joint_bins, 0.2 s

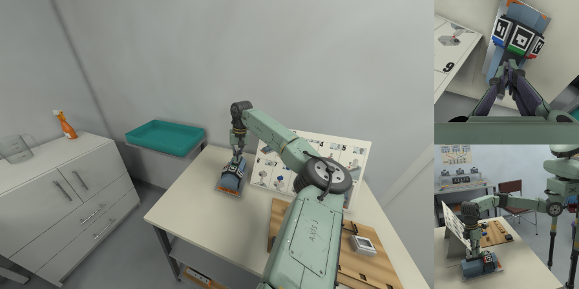R joints 23 100 -82 74 -82 101 -149, 808 152 921, 0 0 -100, -36 93 0, 5. Torso joints 608. Base. Camera 239 33 1359, 79 31 -53, 37 -93 0

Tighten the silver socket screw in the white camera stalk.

128 128 127 128 129 127 149 0 128 128 128 128
